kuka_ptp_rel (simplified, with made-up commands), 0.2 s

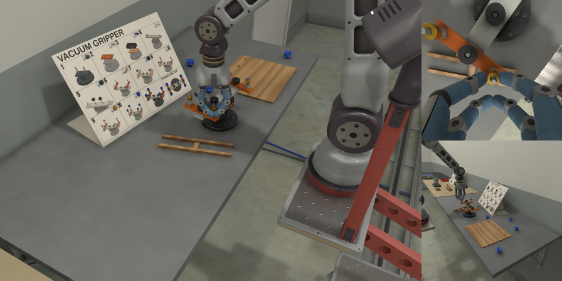R joints -7 5 128 0 47 157, 670 46 136, 0 0 -100, -87 -50 0, 13, tips 19 -12 146, 18 17 146, -18 7 146, -18 -4 147. Torso joints 379. Base. Camera 270 809 750, 36 -67 -65, -88 -47 0

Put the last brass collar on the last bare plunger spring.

PTP_REL {A1 0.01, A2 0.01, A3 0.00, A4 0.00, A5 -0.01, A6 -0.15}
GRIP(13.9)
SET_thumb({thumb_x 0.0, thumb_y -3.6, thumb_z 1.0})
SET_index({index_x 0.5, index_y 4.6, index_z 1.0})
SET_middle({middle_x 0.0, middle_y 5.1, middle_z 1.6})
SET_ring({ring_x 0.0, ring_y -5.1, ring_z 1.6})
